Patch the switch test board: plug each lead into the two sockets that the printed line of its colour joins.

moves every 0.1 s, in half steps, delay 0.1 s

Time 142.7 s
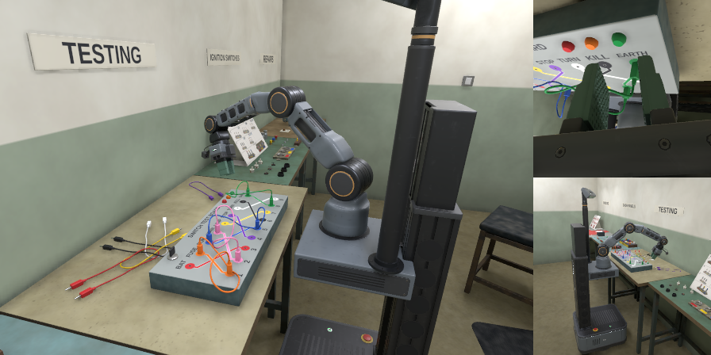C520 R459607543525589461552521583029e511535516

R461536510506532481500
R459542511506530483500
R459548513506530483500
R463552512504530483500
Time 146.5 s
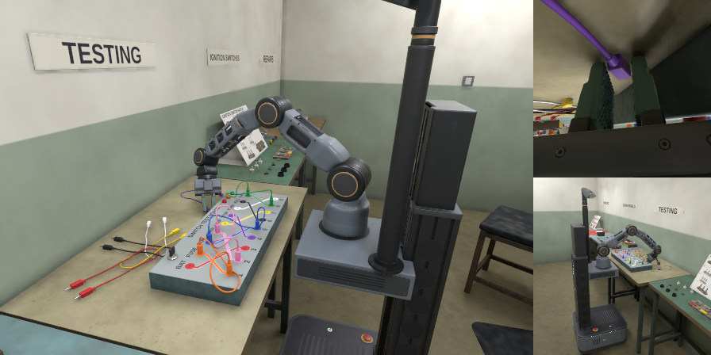C520 R448631515511585449598500521020e504539509

R500498502492500497500
R500494502481500496500
R498494502475500495500
R498496504471500495500
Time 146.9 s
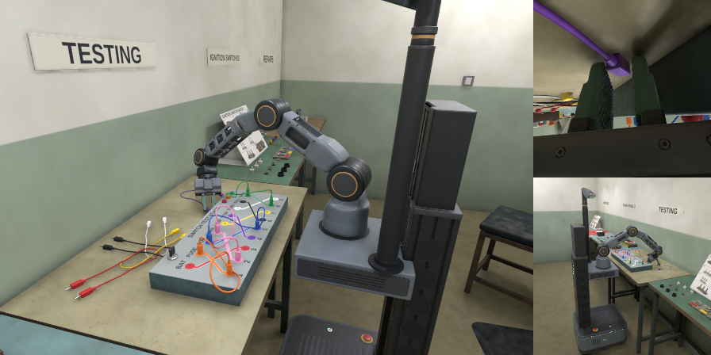C520 R448630516513580441598500521020e503541511

R500498504469500493500
R500496504469500493500
R500498504471500493500
R500500504471500493500
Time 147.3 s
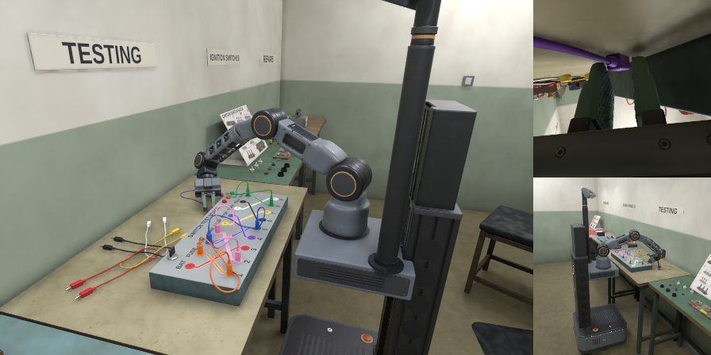C520 R447630517516562423598500521020e500552518

R498502502475500495500
R500504502481500496500
hold
hold
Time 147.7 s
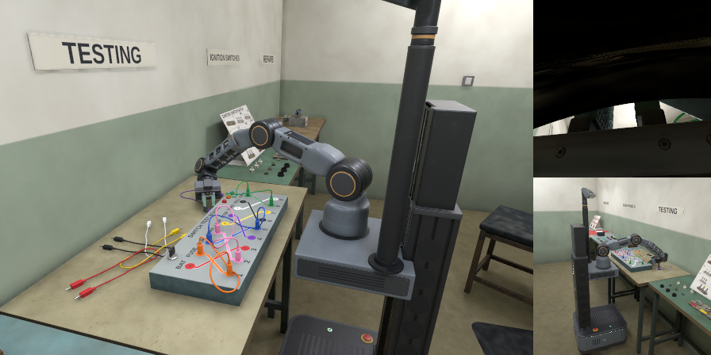C520 R447630517518550416598500521020e499558520

hold
hold
hold
R500502498
hold
hold
R500502498500500500480
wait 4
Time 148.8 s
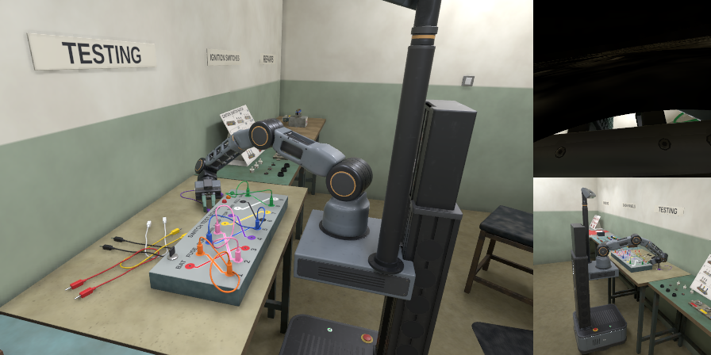C520 R447630517518550416598500521013e499559521

hold
R502486498
R504456496504498502500
R507426489513498505500
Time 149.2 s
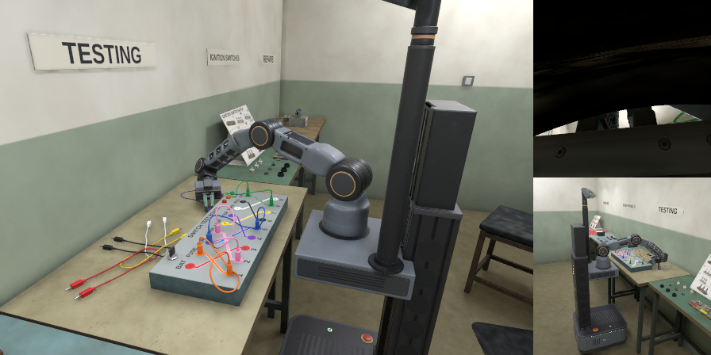C520 R448628517518551416598500521011e500555520

R512412483521496508500
R518414478527494511500
R521428474532494513500
R521448472534494512500
